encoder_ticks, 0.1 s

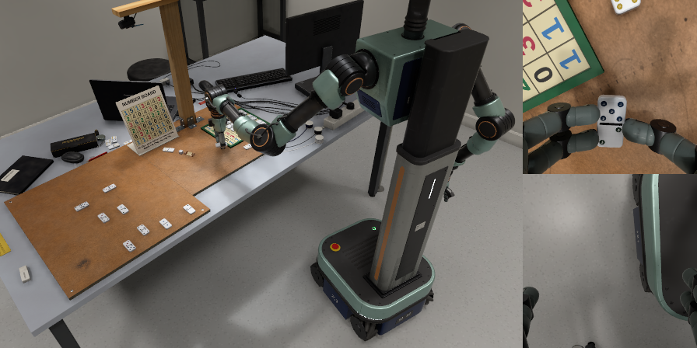R joints -46 10 78 14 -31 -89, 2 -309 447, 0 0 -100, 9 100 0, 126, tips 0 -75 146, 12 74 147, -12 74 147. L joints 16 44 83 43 -97 -20, 486 504 789, 5 -1 -100, -96 27 -5, 18, tips 0 19 130, 12 -16 131, -12 -16 131. Torso joints 656. Base. Camera -836 1007 1793, 68 -35 -64, -48 -88 -3
1521,2162,2931,2202,1690,1031,126,0,-75,146,12,74,147,-12,74,147,2226,2543,2990,2542,941,1817,18,0,19,130,12,-16,131,-12,-16,131,656,0,0,2048

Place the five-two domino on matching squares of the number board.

1521,2162,2931,2203,1690,1031,126,0,-75,146,12,74,147,-12,74,147,2281,2442,2991,2435,898,1952,3,0,15,128,12,-13,130,-12,-13,130,656,0,0,2048
